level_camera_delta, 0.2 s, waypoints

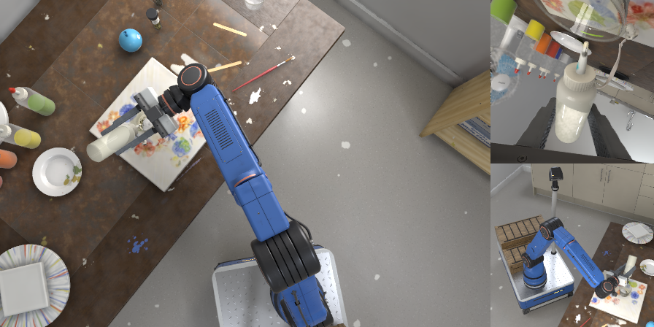R -353 982 172, -84 13 -53, 54 29 -79, 51. Camera 1148, 0 99 11, 100 0 0

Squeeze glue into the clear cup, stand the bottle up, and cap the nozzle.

R500499499500500499493
